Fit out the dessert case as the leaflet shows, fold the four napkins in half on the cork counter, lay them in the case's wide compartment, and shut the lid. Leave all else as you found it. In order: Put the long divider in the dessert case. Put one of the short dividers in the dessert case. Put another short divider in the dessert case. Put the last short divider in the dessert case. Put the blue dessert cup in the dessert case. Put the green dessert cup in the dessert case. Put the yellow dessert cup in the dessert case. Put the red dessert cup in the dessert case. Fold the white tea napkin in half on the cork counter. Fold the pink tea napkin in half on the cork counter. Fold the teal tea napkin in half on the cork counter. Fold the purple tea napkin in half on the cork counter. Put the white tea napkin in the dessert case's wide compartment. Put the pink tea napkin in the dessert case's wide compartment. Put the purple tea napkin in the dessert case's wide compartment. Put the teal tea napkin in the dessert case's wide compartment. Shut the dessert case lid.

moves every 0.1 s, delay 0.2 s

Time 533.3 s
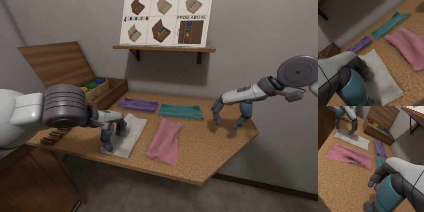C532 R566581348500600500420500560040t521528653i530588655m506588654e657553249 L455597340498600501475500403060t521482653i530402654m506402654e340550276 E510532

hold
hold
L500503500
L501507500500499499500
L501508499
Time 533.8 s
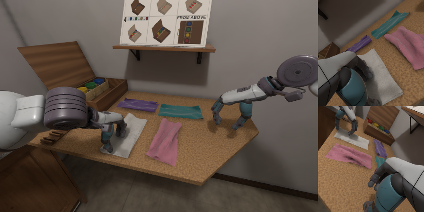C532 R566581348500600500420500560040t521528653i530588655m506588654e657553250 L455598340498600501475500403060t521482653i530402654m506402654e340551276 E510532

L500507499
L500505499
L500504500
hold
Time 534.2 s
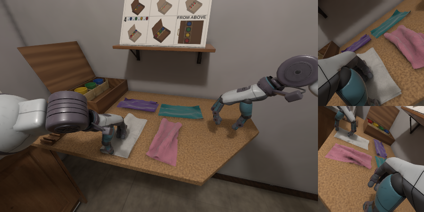C532 R566581348500600500420500560040t521528653i530588655m506588654e657553250 L456600340499600501476501403060t521482653i530402654m506402654e340552275 E510532

hold
hold
L500501500
L500502500
L500502500
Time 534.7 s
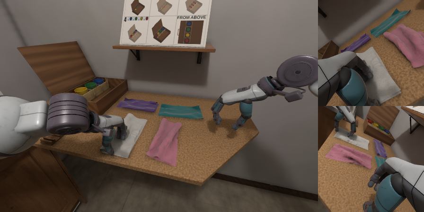C532 R566581348500600500420500560040t521528653i530588655m506588654e657553250 L456601340499600501476501403060t521482653i530402654m506402654e340552275 E510532

L500502500
L500503500
L500503500
L500504500
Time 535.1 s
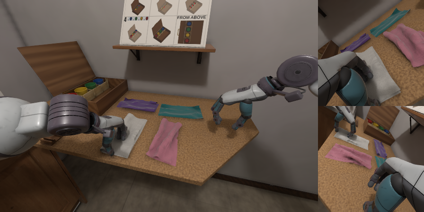C532 R566581348500600500420500560040t521528653i530588655m506588654e657553250 L456602340499600501476501403060t521482653i530402654m506402654e340552275 E510532

hold
L500503500
hold
Lt501501501
hold
Li501500501
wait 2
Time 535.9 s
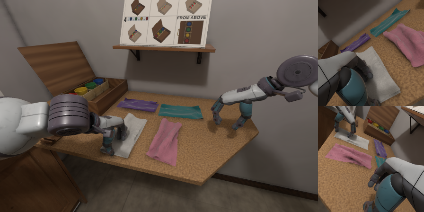C532 R566581348500600500420500560040t521528653i530588655m506588654e657554250 L456602340499600501476500403059t521482653i530402654m506402654e340552276 E510532

Lt500496500i500503500m500503501
L500503502t500495500i500506500m500504501
L501503503m500505500
L501503504t500495500i500506500m500506500
L501503504t500495500i500507500m500506500
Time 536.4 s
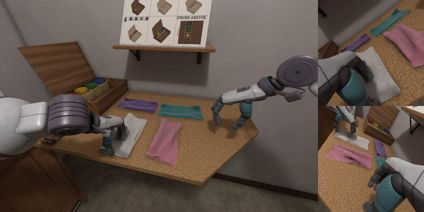C532 R566581348500600500420500560040t521528653i530588655m506588654e657554250 L456602340499600501476501403057t521482654i530403655m506404655e340552276 E510532

L501503504t500494499i500507499m500505500
L501503503t500494499i500507499m500506499
L500503503t501493500i500507500m500505500
L500502504t501494500i500505500m500505500
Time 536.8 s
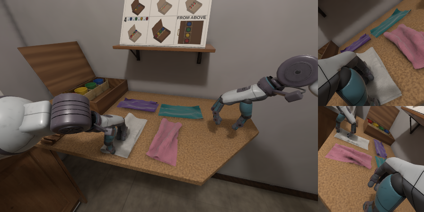C532 R566581348500600500420500560040t521528653i530588655m506588654e657554250 L456602342499600501476501403048t521479654i530410655m506411655e340553277 E510532

L500502504t501494500i500505500m500504500
L500503504t500493500i500506500m500505500
L500503504m500505500
L501503504t500491499i500506500m500505500
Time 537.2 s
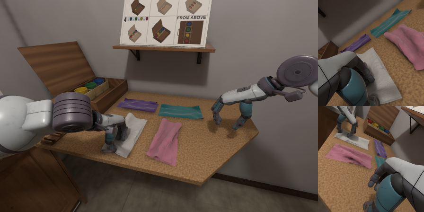C532 R566581348500600500420500560040t521528653i530588655m506588654e657554250 L456602342499600501476501403039t521476654i530416655m506417655e341553277 E510532

L501503504t500491499i500507500m500505500
L500503505t501491499i500507500m500505500
L500502504t500494500i500506500m499505500
L500503503t500495500i500507500m499505500
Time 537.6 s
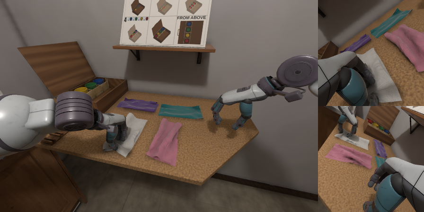C532 R566581348500600500420500560040t521528653i530588655m506588654e657554250 L457602344499600501476501403026t521470653i530423655m506423655e341553278 E510532

L501503503t500495500i500507500m500505500
L501503503t500494500i500507500m500505500
L501503503t500494500i500508499m500505500
L500503503t500494500i500507499m500505500
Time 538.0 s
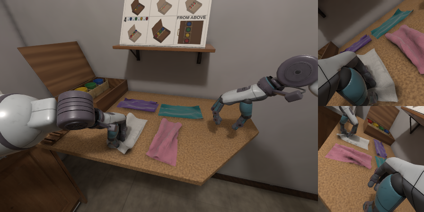C532 R566581348500600500420500560040t521528653i530588655m506588654e657554250 L457602345499600501476501403015t521464653i530430655m505429655e342553279 E510532

L500503503t500497500m500506500
L500503504t500497499m500506500
Lt501489498i500504499m500502499
Lt501482496i500507498m500502498
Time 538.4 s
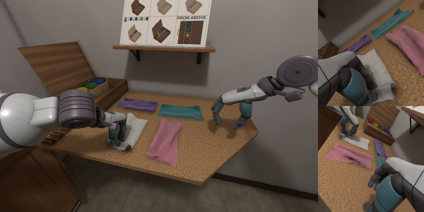C532 R566580348500600500420500560040t521528653i530588655m506588654e657554250 L457602346499600501476500403004t521462654i530439654m506436655e342554280 E510532

L500502502t502478494i499509497m501502498
Lt502481494
Lm500502499
L499502501m500502499
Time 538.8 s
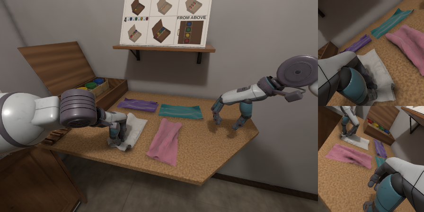C532 R566580348500600500420500560040t521528653i530588655m506588654e657554250 L457602347499600500476500403000t521459654i530441654m506439653e343554280 E510532

hold
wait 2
L500500501
L499498501
L499496501t503483495
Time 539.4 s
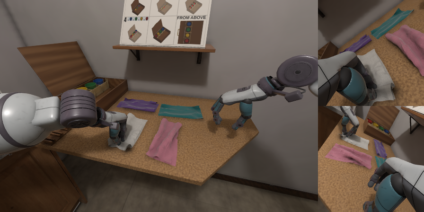C532 R566580348500600500420500560040t521528653i530588655m506588654e657554250 L457602347499600501476500403000t520458654i529440654m506440653e343554280 E510532

L499493501
L500490501
L501489502
L501488503
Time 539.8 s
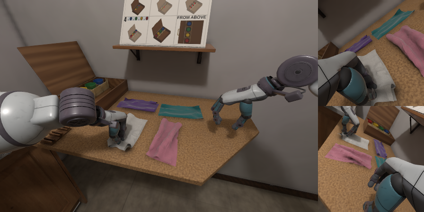C532 R566581348500600500420500560040t521528653i530588655m506588654e657553250 L457601347499600501476500403000t520457653i529440654m506440653e343553280 E510532

L501486503500500501500
L501485504
L501484504
L501487504
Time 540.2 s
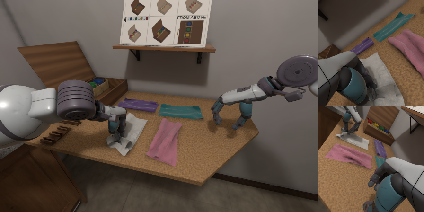C532 R566581348500600500420500560040t521528653i530588655m506588654e657553250 L457596348499600501476501403000t520457653i529440654m506440653e343552281 E510532

L501491502
hold
hold
hold
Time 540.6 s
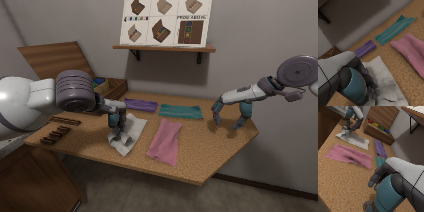C532 R566581348500600500420500560040t521528653i530588655m506588654e657553250 L458590350498600501476501403000t520457653i529440654m506440653e344551283 E510532

L500502500
L500505499
L499509497
L499512495
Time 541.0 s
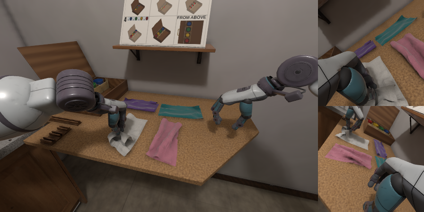C532 R566581348500600500420500560040t521528653i530588655m506588654e657553250 L458591350498600501476501403000t520457653i529440654m506440653e345551283 E510532

L499513495500501499500
L500512495
L499510496
L499509497
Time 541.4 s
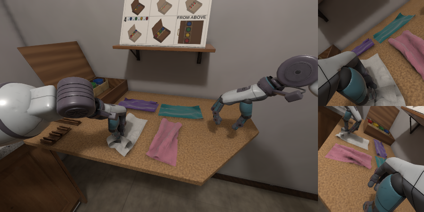C532 R566581348500600500420500560040t521528653i530588655m506588654e657553250 L458595348499600501476501403000t520457653i529440654m506440653e344552282 E510532

L499507498
L500504498m500501499
Lt502495498i500497501m499491502
L499500499t501515500i501474503m499478502
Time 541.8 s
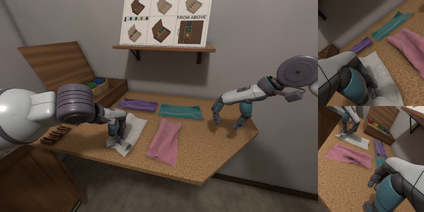C532 R566581348500600500420500560040t521528653i530588655m506588654e657553250 L457599346499600501475501403000t520457653i529440654m506440653e343553280 E510532

L499500499t501529500i501463501m500465502
Lt500531500i500465499
L500500499t500519500i500480498
L500500498i500490499m500489499
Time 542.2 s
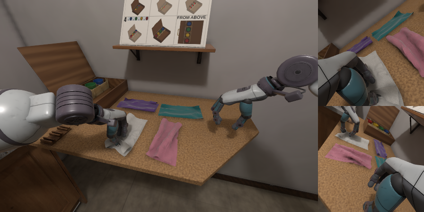C532 R566581348500600500420500560040t521528653i530588655m506588654e657553250 L457599346499600501475501403042t521475654i530412656m505413655e342553280 E510532

Lm500492499
L500500499
hold
hold
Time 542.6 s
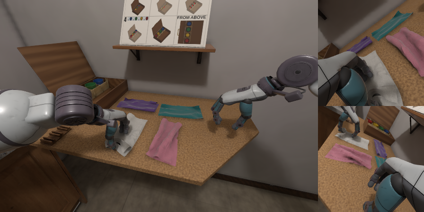C532 R566581348500600500420500560040t521528653i530588655m506588654e657553250 L457599345499600501475501403070t521488653i530397655m506398654e342553279 E510532

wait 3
L500503498t500495500i500503500m500503500e501497500
L501506496500499501500t500497500i500501500m500501500
L501507496t501493500i500504500m500502500
R500501500 L501506497t500498500i500502500m500502500
L500503499t500498500m500501500
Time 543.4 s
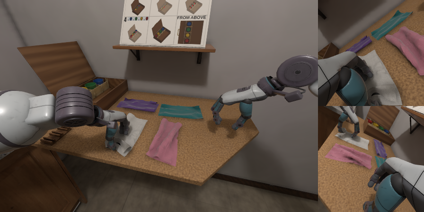C532 R566581348500600500420500560040t521528653i530588655m506588654e657553250 L457600345499600501476501403067t521486653i530398655m506398654e342553279 E510532

L500501500t500493499i500505499m500504499
Lt500501500i500501500m500500501
Lt500502500m500501500
hold
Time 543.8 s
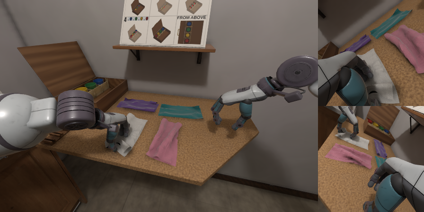C532 R566581348500600500420500560040t521528653i530588655m506588654e657554250 L457602344498600501476500403060t521481653i530401655m506400654e342554279 E510532

L500501500
L500502500
L500503500
L500503500
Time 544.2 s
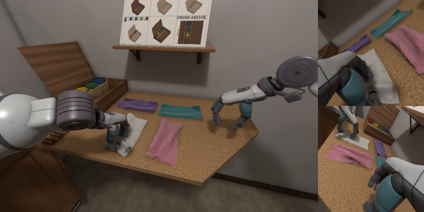C532 R566581348500600500420500560040t521528653i530588655m506588654e657554250 L457602344498600501476500403061t521482653i530402655m506401654e342554279 E510532

L500503500
L500504500
hold
L500503500
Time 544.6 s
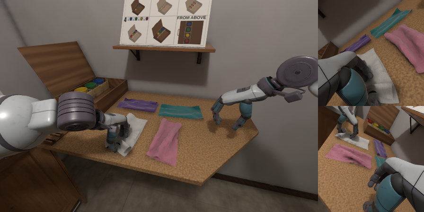C532 R566581348500600500420500560040t521528653i530588655m506588654e657554250 L457602344498600501476501403061t521482653i530402655m506401654e342554279 E510532

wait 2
L500503501t500497500i500504500m500503500
L500503502t500495500i500505500m500505500
L500503503i500505500
L501503504i500506500m500504500
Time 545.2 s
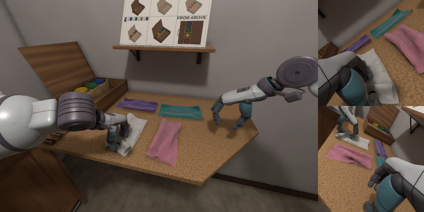C532 R566581348500600500420500560040t521528653i530588655m506588654e657554250 L458602344498600501476501403061t521483653i530402655m506401654e342554280 E510532

L501503504t500495500i500506500m500504501
L501503503i500506500m500504501
L500503503t500495500i500506500m500505500
L500503503t500495500i500506500m500506500
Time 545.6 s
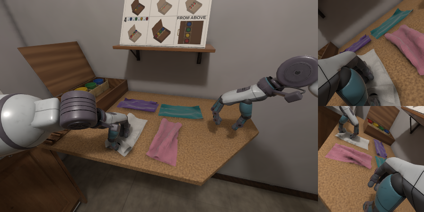C532 R566581348500600500420500560040t521528653i530588655m506588654e657554250 L458602346498600501476501403052t521480653i530408655m506407654e343554280 E510532

L501503503t500494500i500506500m500506500
L501503504t500494500i500507500m500505500
L501503504t500493500i500507500m500506500
L501504504t500493499i500507499m500506499
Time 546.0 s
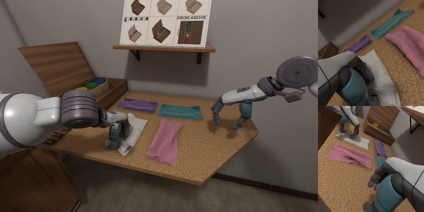C532 R566581348500600500420500560040t521528653i530588655m506588654e657554250 L458602347498600501476501403042t521477654i530414655m506415655e343555281 E510532

L501503503t500493499i500508499m500506499
L501503503t501492500i500507500m500505500
L501503504i500505500m500504500
L501503503t500494500i500506500m500504500
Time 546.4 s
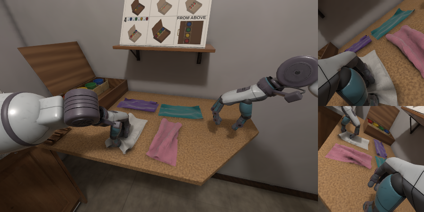C532 R566581348500600500420500560040t521528653i530588655m506588654e657554250 L459602349498600501476501403029t521471653i530422655m506422654e344555282 E510532

L500503504t500491499i500506500m500505500
L500503504t501489499i500506500m500505500
L501503505t501490499i500506499m500505500
L501503504t500493499i500506499m500505500
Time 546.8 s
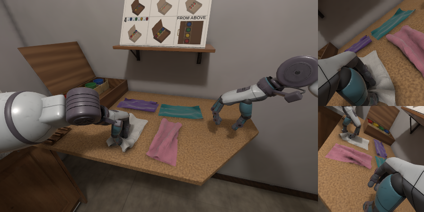C532 R566581348500600500420500560040t521528653i530588655m506588654e657554250 L459602350498600501476500403021t521469654i530427655m506426654e345555283 E510532

L500503504t500492499i500505500m500505500
L500503504i500504500m500505500
L501503505t500491499i500505500m500505500
L501503505t500492499m500505500
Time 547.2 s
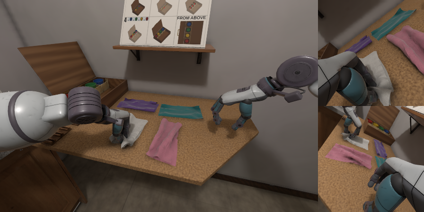C532 R566581348500600500420500560040t521528653i530588655m506588654e657554250 L459602351498600501476500403009t521463654i530435654m506433654e345556284 E510532

L501504504t500491499m500504500
L501503504t500493499
L501503503t501490497i500505498m500501499
Lt502485496i499508497m500503498
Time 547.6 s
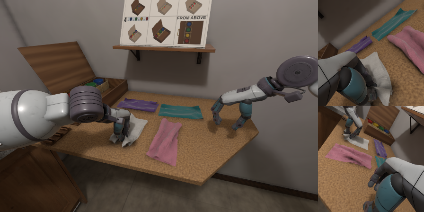C532 R566581348500600500420500560040t521528653i530588655m506588654e657554250 L459602353498600501476500403000t521459654i530438655m506439655e346556285 E510532

L500504502t502480494i499511496m500505498
hold
L500503501
hold
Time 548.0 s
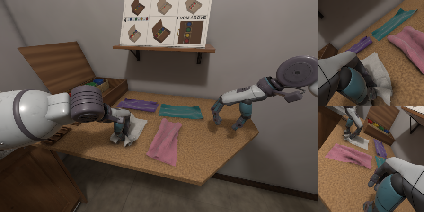C532 R566581348500600500420500560040t521528653i530588655m506588654e657554250 L460602353498600501476500403000t521458654i530439654m506440654e346556285 E510532

hold
L500500501
hold
L500497502
L500494501
L500491501
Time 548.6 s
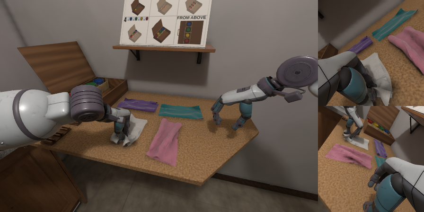C532 R566581348500600500420500560040t521528653i530588655m506588654e657554250 L460602353498600501476500403000t520457654i530439654m506441654e346556285 E510532

L500490501
L500489503
L501487504
L501486504
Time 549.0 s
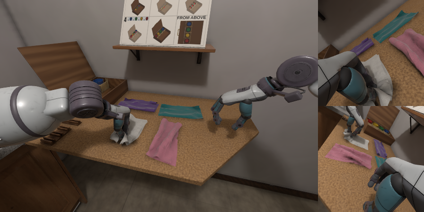C532 R566581348500600500420500560040t521528653i530588655m506588654e657554250 L460598354498600501476500403000t520456654i530439654m506441654e346555285 E510532

L501485504
L501484504
L501484504
L501488503
